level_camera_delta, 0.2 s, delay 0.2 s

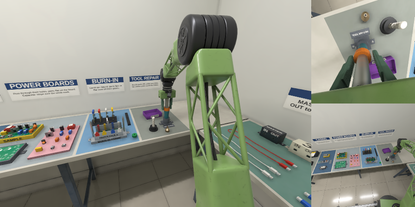R 79 367 811, 0 100 0, -94 0 -33, 51. Base. Head -10 22. Camera 1248, 0 37 93, 100 0 0

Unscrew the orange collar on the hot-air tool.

R500500500500500500461 E499500
